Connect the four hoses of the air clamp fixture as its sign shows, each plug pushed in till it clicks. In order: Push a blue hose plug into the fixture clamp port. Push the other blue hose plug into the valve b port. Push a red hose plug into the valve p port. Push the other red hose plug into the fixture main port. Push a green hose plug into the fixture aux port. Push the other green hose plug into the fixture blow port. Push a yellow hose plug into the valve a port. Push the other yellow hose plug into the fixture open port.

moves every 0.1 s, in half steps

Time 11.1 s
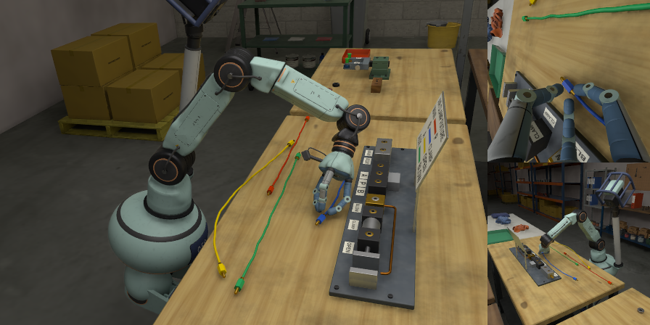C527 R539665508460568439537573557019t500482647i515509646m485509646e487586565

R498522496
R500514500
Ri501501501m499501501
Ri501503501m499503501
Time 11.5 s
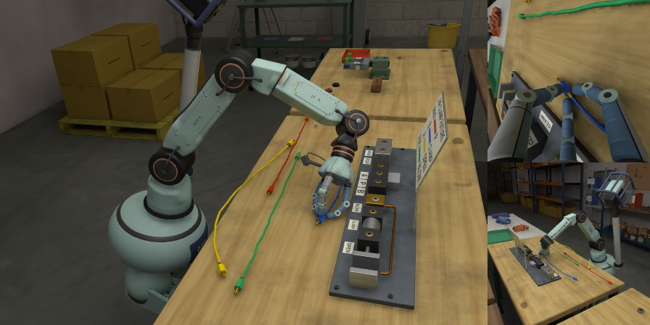C527 R538668507461568439537573558018t500482647i515506645m485506645e488587564

Rm499504502
Rt500503500i497500501m503500501
Ri485494495m515494495
hold
Ri489496496m511497496
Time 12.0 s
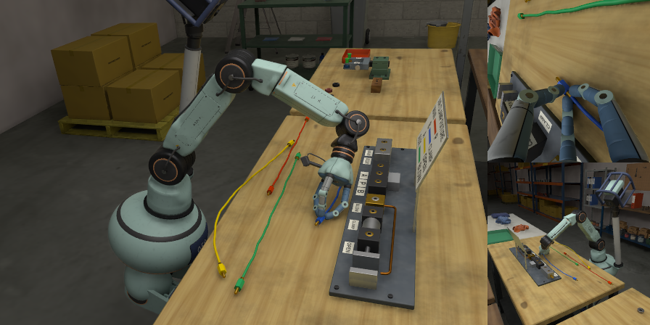C527 R538668507461568439537573558009t500484647i510503645m490503645e488587564

Ri490499496m510499496
Rm510500496
Rt500502499
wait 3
R495476496502496497500
R489448494508494493500
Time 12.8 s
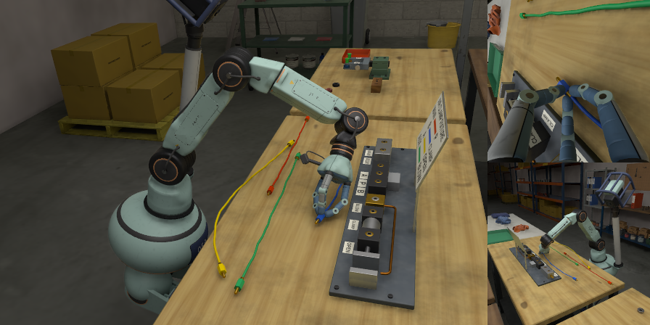C527 R538665507463570439537572559008t500485646i510504646m490504646e486586565

R480428489518490481500
R476420486525484469500
R470422483528484461500
R465430483528486458500
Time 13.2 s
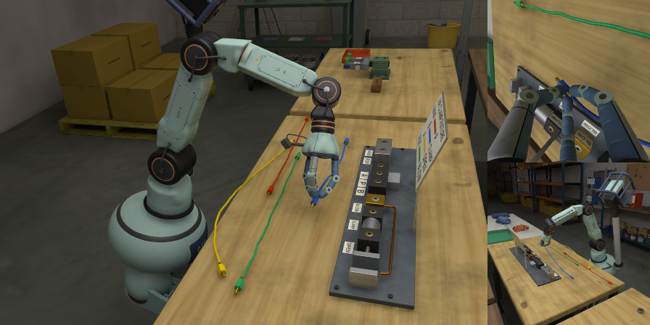C527 R533649504488586451544549575008t500486646i510504646m490504646e467574567

R462442480527488457500
R458450476525492456500
R454456474526498454500
R453464473527504457500
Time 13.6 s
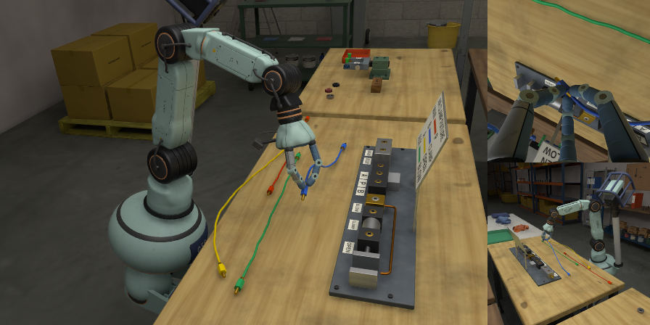C527 R524638499520593469552517584008t500486646i510504646m490504646e450568576

R451472471530508460500
R457480471531512461500
R483486466532518464500
R513492467532522467500
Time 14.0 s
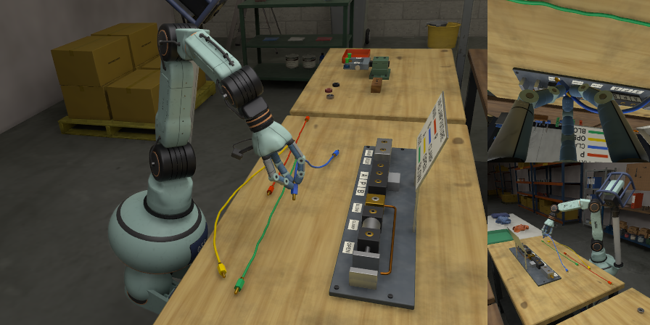C527 R518634493544589486561482577008t500486646i510504646m490504646e450568578

R538500474532526469500
R551506484534530473500
R559510493534532476500
R561512497533532478500
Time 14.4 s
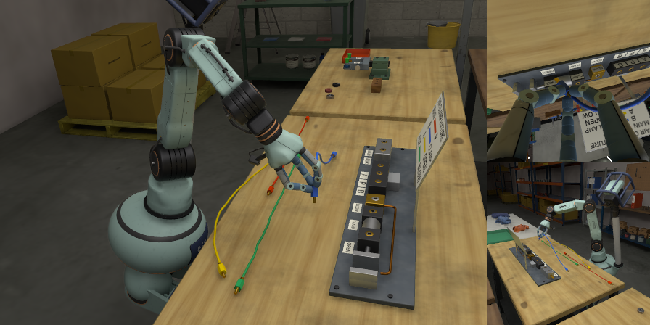C527 R530635490558581496570452553008t500486646i510504646m490504646e454570569

R562512499532534479500
R565514498532536482500
R570516499532538485500
R574516500531538487500
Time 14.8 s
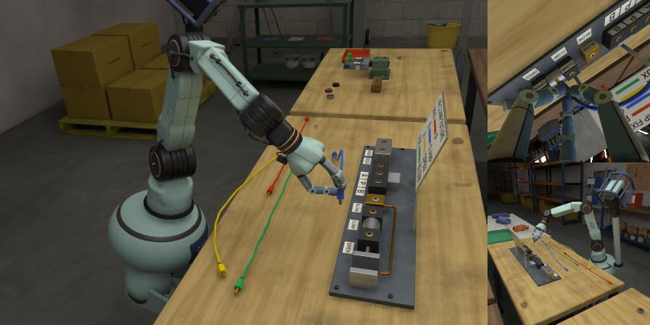C527 R545638490567574498573434518008t500486646i510504646m490504646e458572563

R583516502529534490500
R584516503523528493500
R572514503514516496500
R553510501
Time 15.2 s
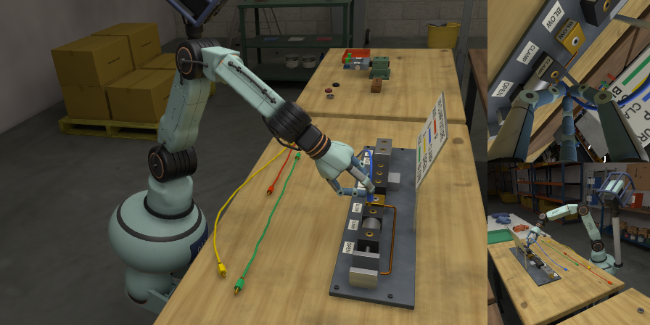C527 R562641490570571497571430496008t500486646i510504646m490504646e464575558

R528504500
hold
R499500502
hold
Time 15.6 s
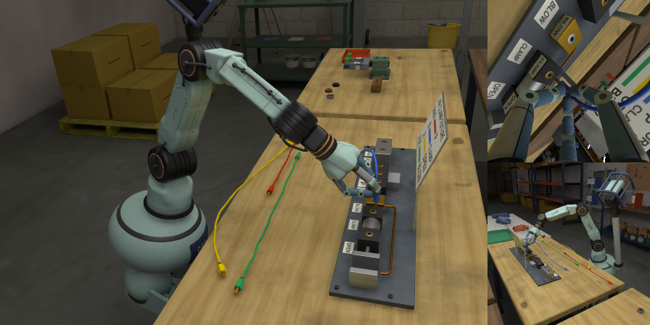C527 R564642490570571497571430497008t500486646i510504646m490504646e466576556

hold
hold
hold
hold
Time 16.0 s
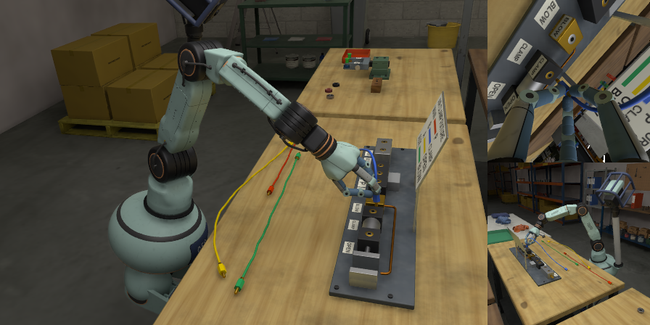C527 R564642490570571497571430497008t500486646i510504646m490504646e466576556

R497504498504500501500
R494508495507500503500
R495510493509500505500
R494510495510500503500
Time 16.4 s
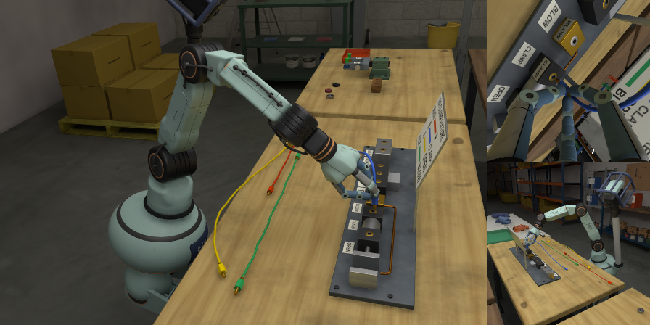C527 R563643490569573501573432493008t500486646i510504646m490504646e467577555

R495508496507500503500
R498506499
R502506501
R502510501
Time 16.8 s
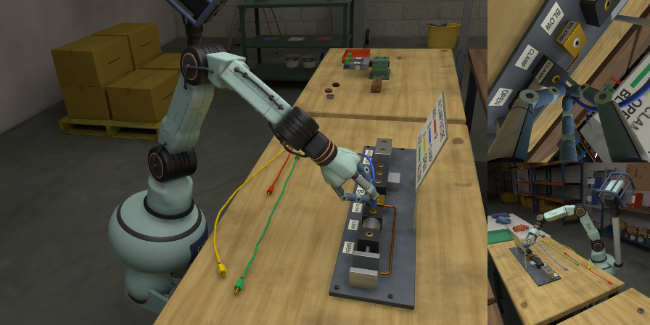C527 R563645489568574502573433491008t500486646i510504646m490504646e468578553

R500512500
R500514500
hold
hold
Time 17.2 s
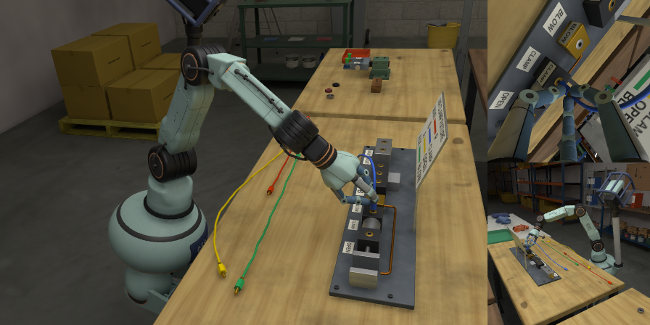C527 R563647489568573502573433491008t500486646i510504646m490505646e468578553

hold
hold
R498512499
R496520499
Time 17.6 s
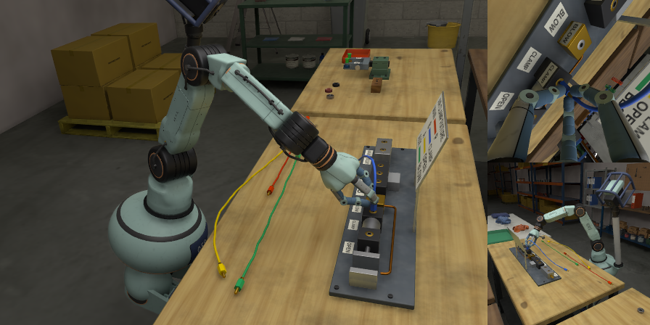C527 R563648489568573502573432492009t500486646i510505646m490506646e468578553

R494524501
R496530499t500499501i489496495
R498534499m509493495
R496534499m509493496
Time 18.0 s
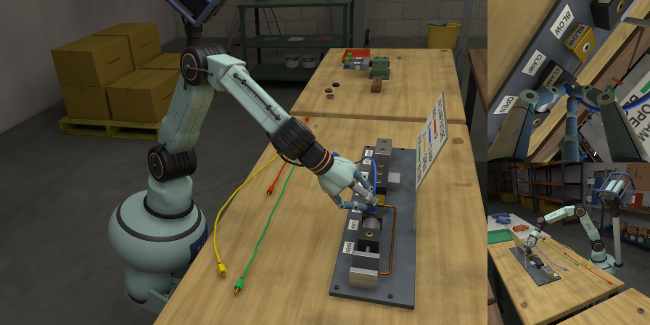C527 R561650489569572502572431492015t500485647i511511647m491512646e468578552

Rm508491495
hold
R503528500
hold
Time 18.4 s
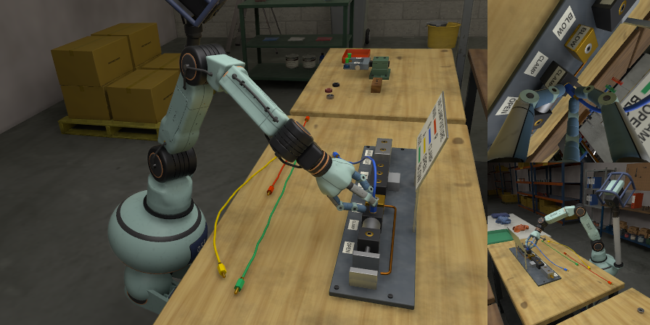C527 R561651489569572502572431492018t500485647i511514647m491515646e468578553

R504524498
R508516499
R511504499
R511494499
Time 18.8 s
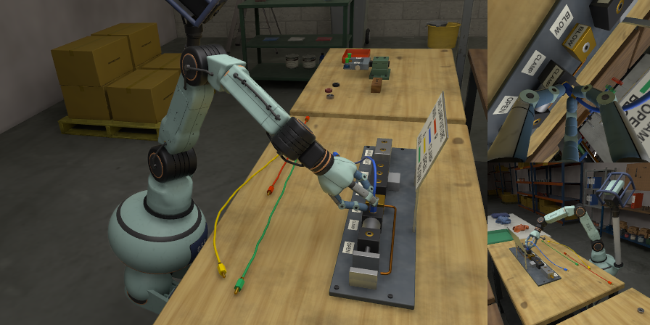C527 R562650489569573502573432491012t500485647i511508647m491510646e468578553

R511488499
R508490499i489497495m509495496
Ri490501496m509500496
Ri490503497m509502497
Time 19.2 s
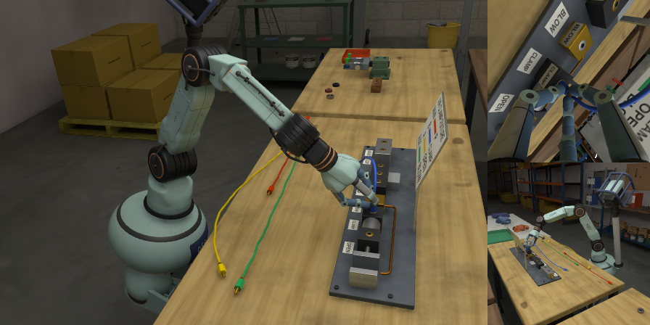C527 R563649489568574503574433491009t500485647i511503646m490504645e468579552

hold
Rt500497499i504506500m494505501
Ri506507500m492505501
R498496499t500498500i507508500m492505501
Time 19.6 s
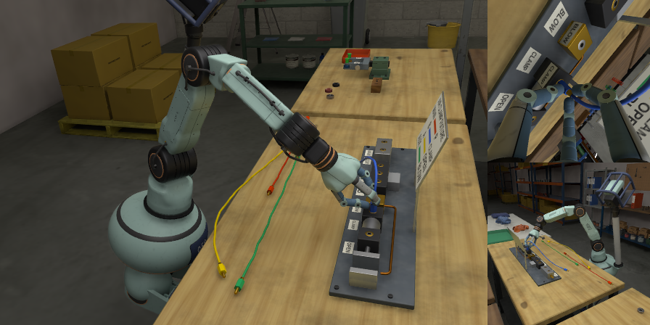C527 R563648489568574502573433491018t500482646i514508646m486509646e468578552

R487494500i505504501m496502501
R475488503i501500500
R457476506i499499500m501499500
R443462511503504502500
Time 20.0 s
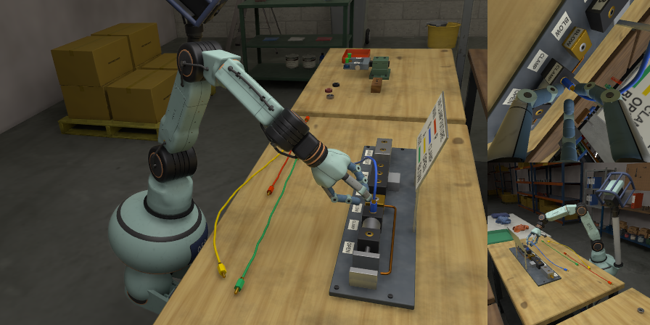C527 R556644490568574502573433491021t500482647i516510646m484510647e465576555

R435444527511512512500i499499500
R437428547517518521500
R456422565522524527500
R476424578525528533500
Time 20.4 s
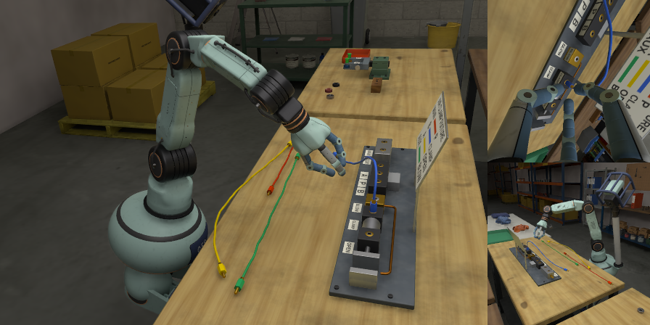C527 R544629502556583503580447471020t500482647i516509646m484509647e457571566

R496440589528528535500
R510460593528528535500
R521482596528530535500
R525500597529530534500
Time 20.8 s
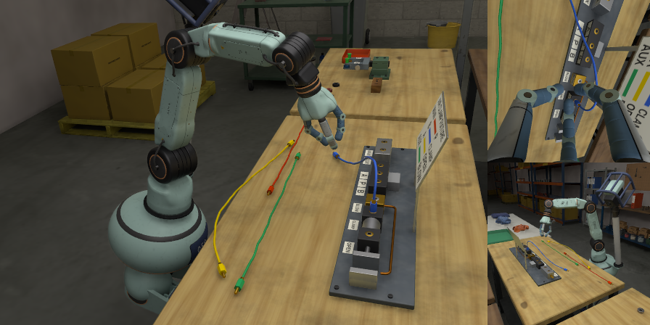C527 R546622522535593511580477445020t500482647i516509646m484509647e456570569

R527514591528530532500
R530522588528530532500
R531530586528530532500
R532534582528530532500
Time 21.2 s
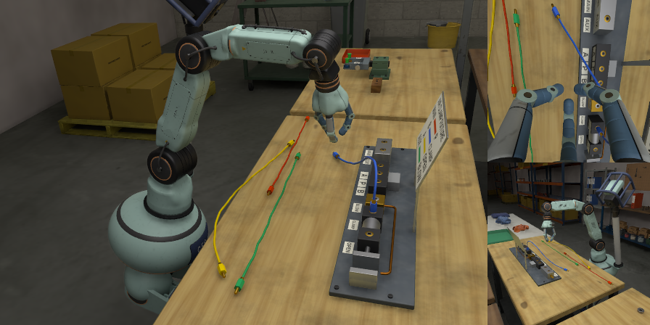C527 R551627541515596524567508426020t500482647i516509646m484509647e464573567

R532538582528528532500
R532544582528530532500
R532550585528530532500
R531554586529530531500
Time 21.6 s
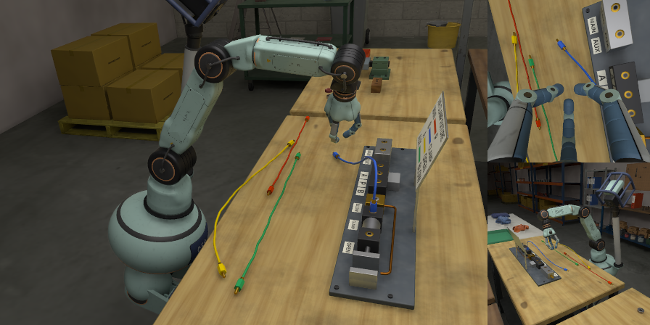C527 R558637561499591542543538418020t500482647i516509646m484509647e476579564

R528562587528528530500
R525570584526528528500
R520578575523524526500
R511576560516518518500
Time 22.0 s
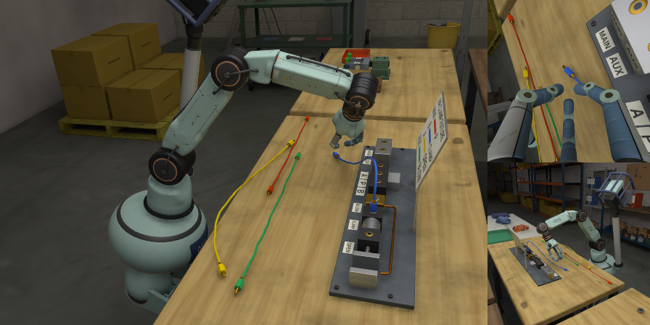C527 R562653578490581558517559421020t500482647i516509646m484509647e485585564

R503566541510512510500
R498550524
R498528512
R499508504
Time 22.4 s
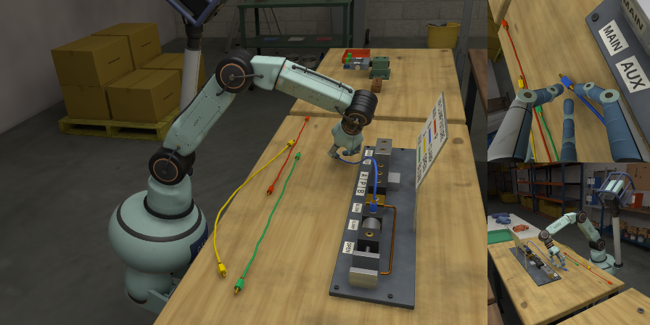C527 R562662583490579561512562422020t500482647i516509646m484509647e488587565

R500500500
hold
R500500500
R499504507501498498500
R498510516503496500500
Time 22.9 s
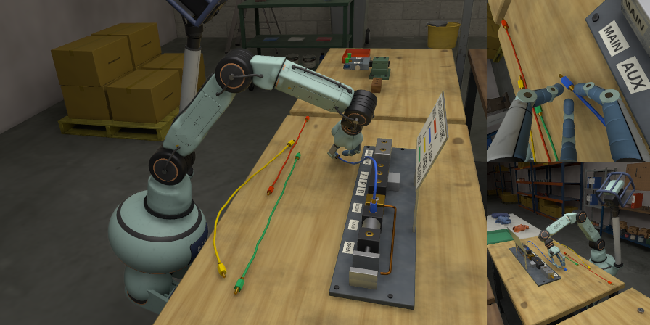C527 R562662584490579561513562422020t500482647i516509646m484509647e488587565

R496518517
R497522513
R499520507
R500516503
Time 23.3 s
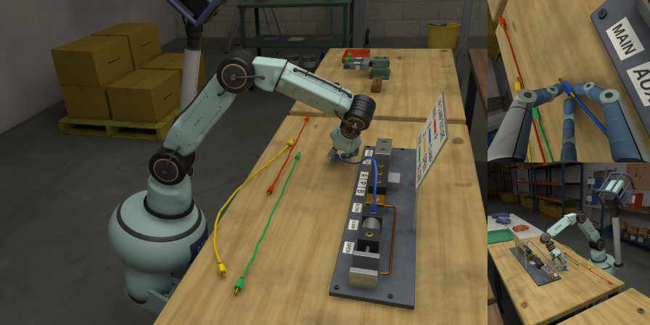C527 R561666587489578562514562423020t500482647i516509646m484509647e489587565

R499510502
hold
R500502500
hold
R500502500502500501500i493497501m507497501
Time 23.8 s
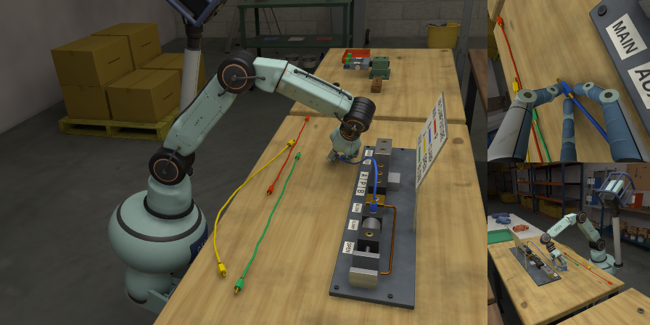C527 R561667587489578562514562423019t500482647i516508646m485508646e489588565

Ri485493495m515492494
Ri487493495m514493494
Rt500501500i490495494
Rt500502499m510497495
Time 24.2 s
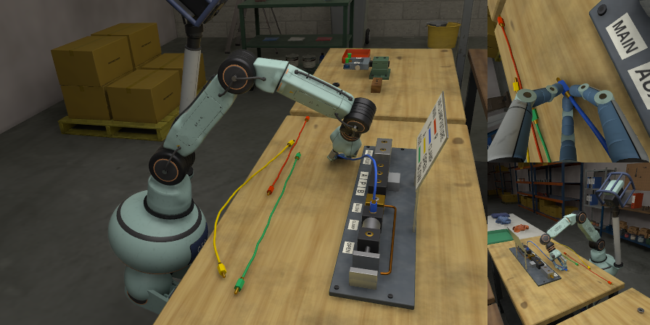C527 R561667587489578562514563424011t500481647i510504646m490503645e489588565

Rt500504498
Rt500506498i491498496
Rt500507497m510498495
Rt500508497
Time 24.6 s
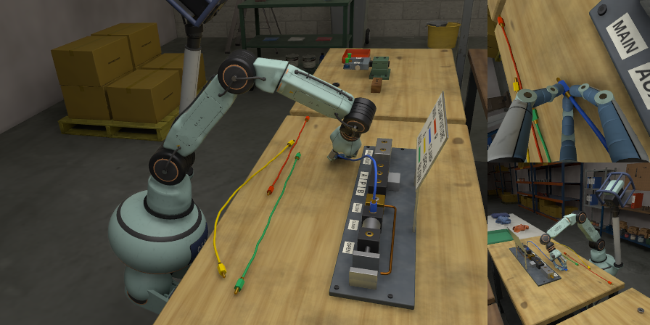C527 R561667587489578562514563424010t500482647i510504646m490504645e489588565

hold
hold
R501476496497498498500
R503448490492494494500
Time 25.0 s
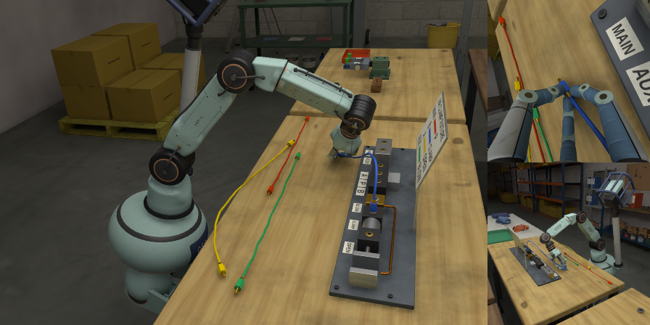C527 R562664586489579561515562423009t500484646i510505646m490505646e489587565

R502424484482490491500
R505410478473486486500
R505404471465480483500
R504408463462476480500
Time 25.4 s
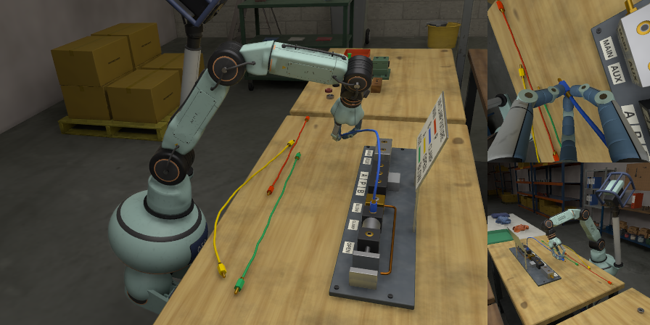C527 R563645580493591541532541414009t500484646i510505646m490505646e483582568

R507416457462474480500
R507426449461474482500
R507438444461474482500
R506446438463472483500
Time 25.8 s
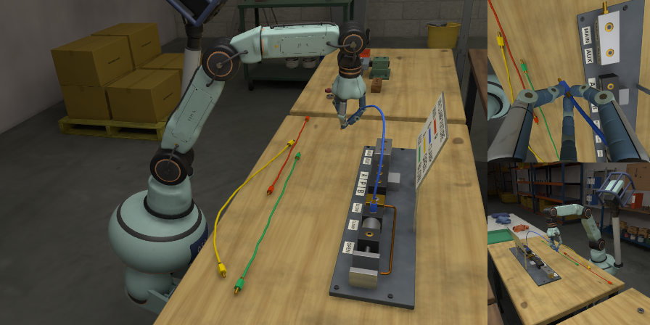C527 R564629568502599513553510416009t500484646i510505646m490505646e479579571

R505456433463470483500
R505464430461472482500
R505470427463474478500
R507478421464476474500
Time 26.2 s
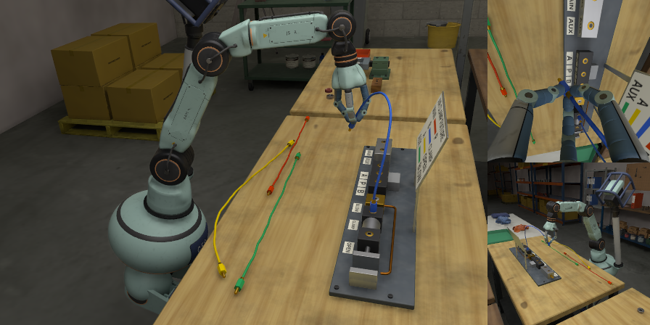C527 R566622551517598487568479430009t500484646i510505646m490505646e472576571

R508488417467480468500
R509502418467482464500
R514538432469484462500
R520572449470486463500
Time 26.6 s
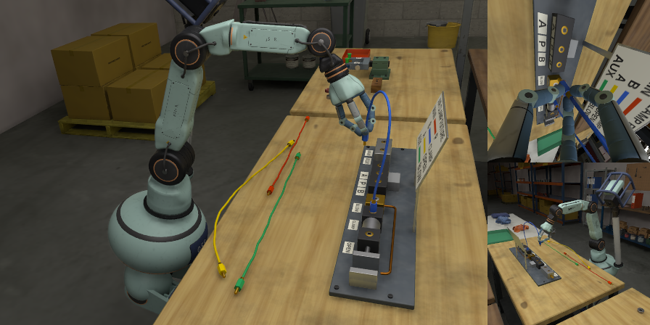C527 R570625534544584469566446448009t500484646i510505646m490505646e459571572

R522588466472486468500
R522590479477488474500
R520576488487492484500
R519552492496496492500
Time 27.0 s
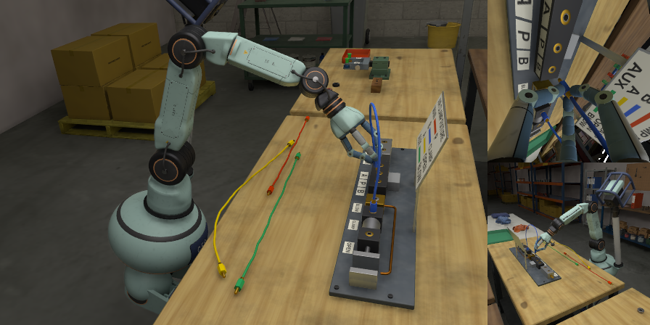C527 R575642530559571462560430462009t500485646i510505646m490505646e457570572

R512528494
R502510497
hold
hold
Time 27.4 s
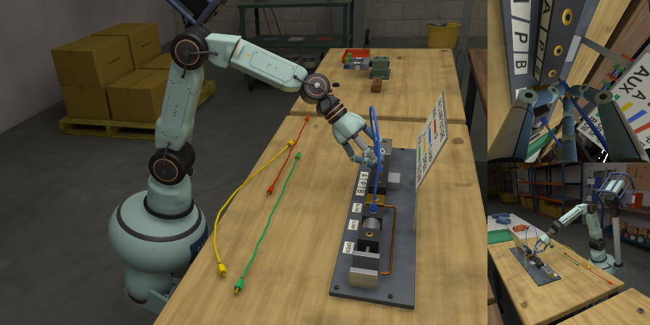C527 R576644529560570462559429462009t500485646i510505646m490505646e459571572

R501504498504500508500
R502506497509500515500
R505508497513502516500
R504508498513500516500
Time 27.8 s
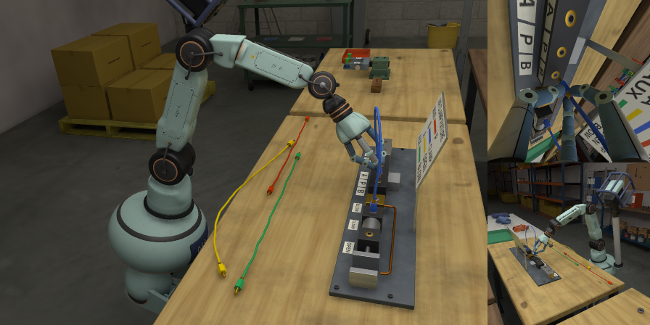C527 R577645528552579467566438457009t500485646i510505646m490505646e463572571

R504508498512500517500
R504506498510500516500
R504506498508500509500
R501506498
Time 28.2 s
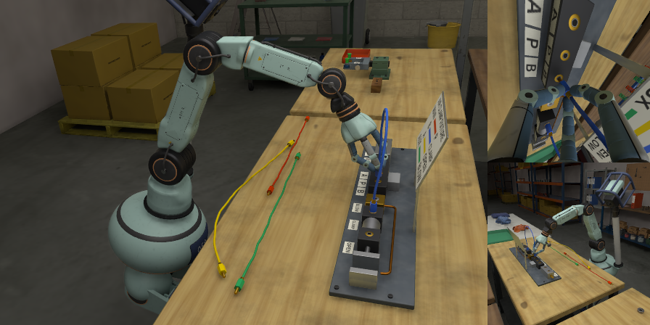C527 R577647528545585473571447453009t500485646i510505646m490505646e468574569

R500506500
R499510502
R500512500
R500514500
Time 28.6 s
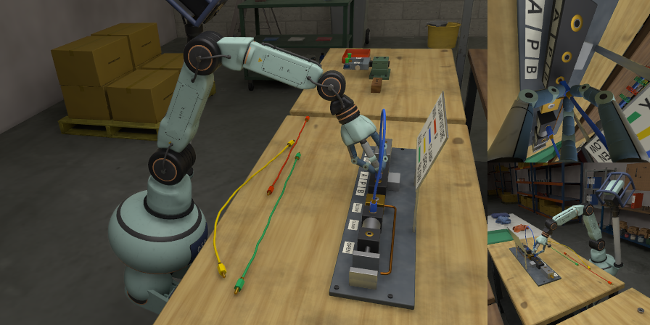C527 R577649528545585473571447453009t500485646i510505646m491505646e468574569

hold
hold
hold
R497512500
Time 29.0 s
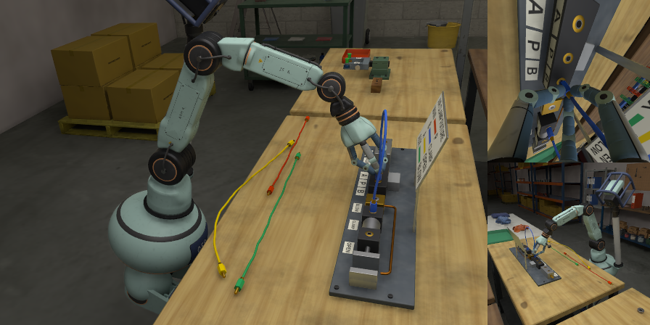C527 R577650528545585473571447453009t500485646i510506646m491505646e468575569

R497522500
R497528500t500497501
R496534502500500503500t500493502
R496534502t500490503i491494495m509494495
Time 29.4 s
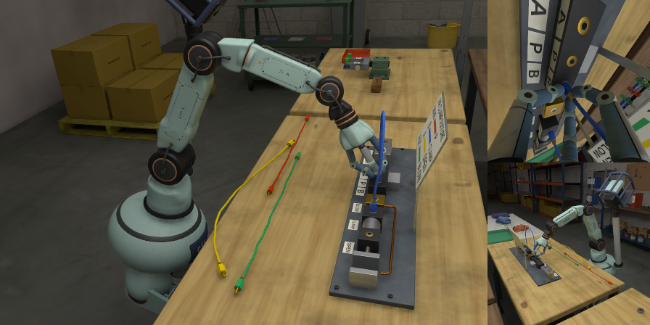C527 R576652529546584472570446454014t500482647i511509646m491509645e468574569

R496538502t500495502m509493495
R497538500t500501500
Rt500505499
Rt500507498
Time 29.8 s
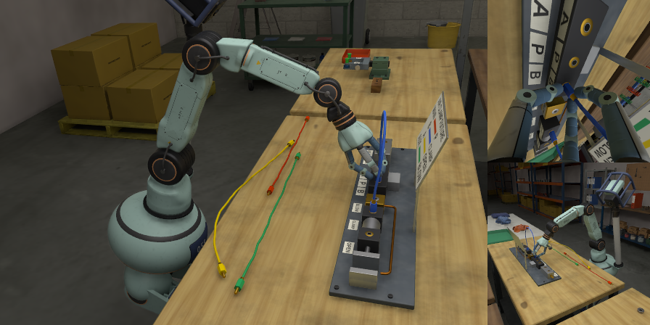C527 R576653529547583472570445454017t500482647i511512646m492512645e468574569

hold
R501534498
R502522497
R505510497
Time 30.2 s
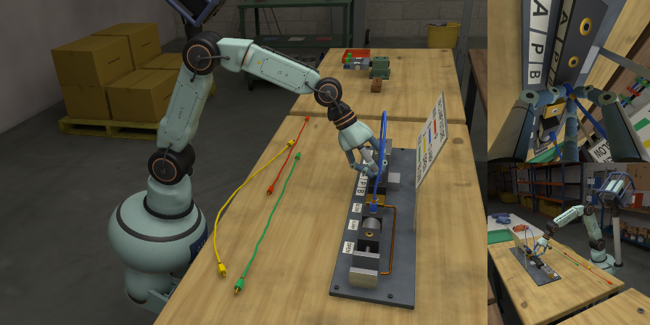C527 R576652529547584472570446454012t500486646i511510646m491510645e468574569

R505500497
R505492497t500496501
R504492498t500494501i490494495
Rt500494501i490497495m510497495
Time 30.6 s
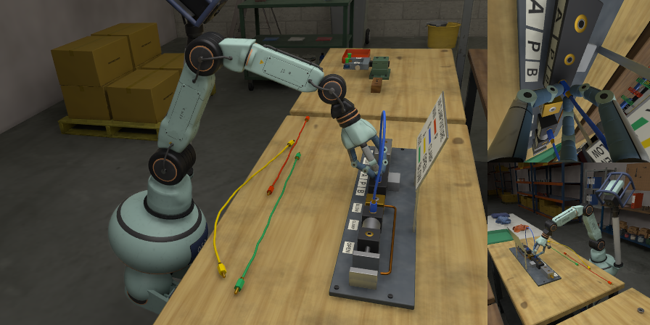C527 R577651528545585473571448453011t500481647i511504646m491504645e469575569

Ri490499496
Rt500499500m510500495
Rt500503499i505505501m493506502
Ri506506501m491507502
R496498502i507506501m491507502
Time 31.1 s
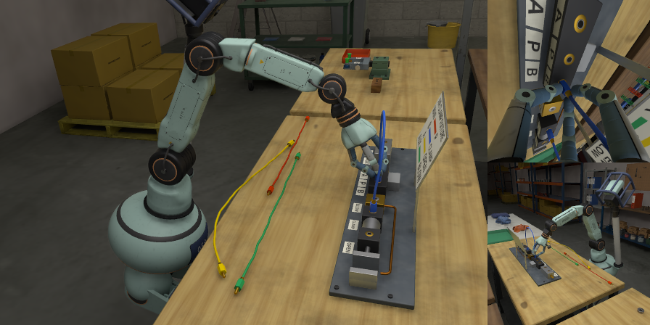C527 R577651528545585473571447453017t500481647i513507646m487508646e469575569

R488494506t500501500i504503501m496502501
R477486513i501500500
R460478522498494506500i499499500m502498500
R441474529494486513500
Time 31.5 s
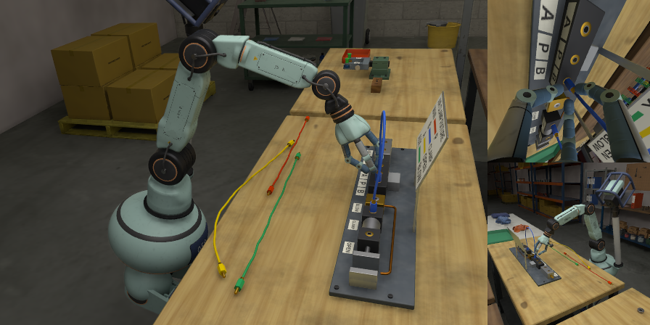C527 R572648531544585473573448455022t500482647i517510647m483510647e464572570

R433474533491476521500
R434480532488468528500
R438486530485464534500
R442492528484464536500
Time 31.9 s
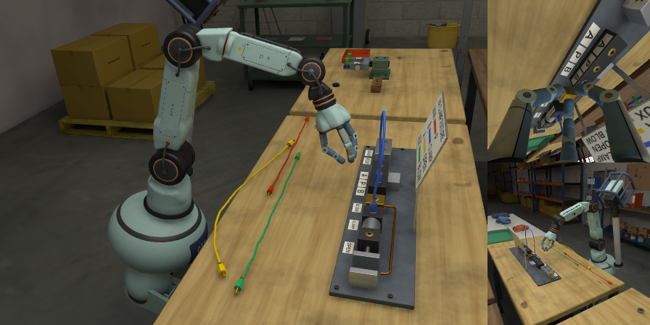C527 R557643538533590473589460477020t500482647i516509647m485509647e454569573

R445494528484462536500
R447496524485462534500
R448500523485464534500
R450502524485464534500
